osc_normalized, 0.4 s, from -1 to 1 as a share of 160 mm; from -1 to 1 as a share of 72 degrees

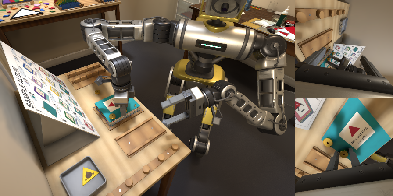R 373 -275 53, 0 0 -100, -94 -33 0, 31. L 415 -94 142, 55 -78 -29, 26 -17 95, 110. Base. Camera 796 -59 582, -69 -19 -70, -30 95 4

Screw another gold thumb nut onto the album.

[0.000, -0.002, 0.002, 0.003, 0.002, 0.606, 0.99, 0.000, 0.000, 0.000, 0.000, 0.000, 0.000, -0.99, 0.000, 0.000, 0.000]
